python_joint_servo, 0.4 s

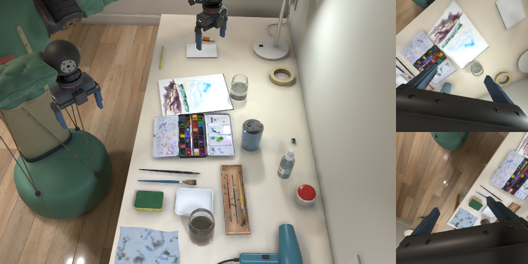R joints 109 30 -86 110 -70 96 -98, 641 11 355, 0 0 -100, 0 100 0, 110. L joints 145 84 -128 113 101 -104 29, 587 583 310, 0 0 -100, 0 100 0, 110. Torso joints 541. Camera 1410 -225 1146, -48 43 -77, 67 74 0
right.servo_j([1.900, 0.520, -1.505, 1.928, -1.227, 1.679, -1.706])
right.gripper.move(0.110)
left.servo_j([2.537, 1.470, -2.229, 1.975, 1.765, -1.812, 0.499])
left.gripper.move(0.110)
torso.move(0.541)

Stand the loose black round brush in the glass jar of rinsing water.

right.servo_j([1.886, 0.507, -1.510, 1.920, -1.242, 1.673, -1.729])
right.gripper.move(0.096)
left.servo_j([2.537, 1.470, -2.229, 1.975, 1.767, -1.812, 0.499])
